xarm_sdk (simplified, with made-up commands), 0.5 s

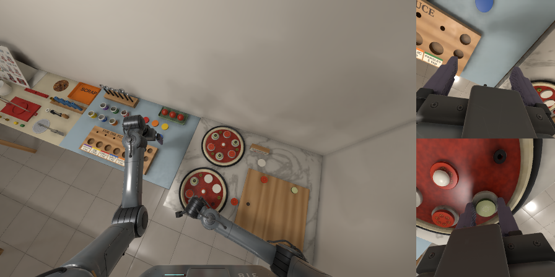R 189 51 872, -1 0 -100, -85 -52 1, 40. L 510 303 1007, 0 0 -100, 0 -100 0, 94. Base. Head 0 68. Camera 217 0 1782, 37 0 -93, 0 -100 0
right.set_servo_cartesian([188.7, 51.1, 871.9, 179.6, 0.0, -58.4])
right.set_gripper_position(360)
left.set_servo_cartesian([509.7, 302.9, 1006.8, -180.0, 0.0, 0.0])
left.set_gripper_position(850)
base.move(0.0, 0.0, 0.0)
head.move(0.0, 68.1)

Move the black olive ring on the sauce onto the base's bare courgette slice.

right.set_servo_cartesian([194.9, -0.9, 903.7, 180.2, 0.2, -50.7])
right.set_gripper_position(242)
